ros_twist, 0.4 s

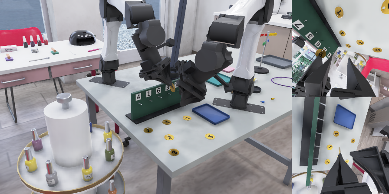R 279 68 148, -2 45 -89, 9 89 45, 0. L 324 127 124, -2 -70 -71, 87 34 -36, 46. Camera 997 268 474, -83 -33 -46, -38 93 1

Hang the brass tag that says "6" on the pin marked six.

right_twist: {linear: {x: 0.042, y: -0.081, z: -0.078}, angular: {x: -0.72, y: 0.61, z: -0.56}}
right_gripper: {position: 0.000}
left_twist: {linear: {x: 0.127, y: -0.112, z: -0.128}, angular: {x: -0.29, y: 0.66, z: -0.18}}
left_gripper: {position: 0.046}
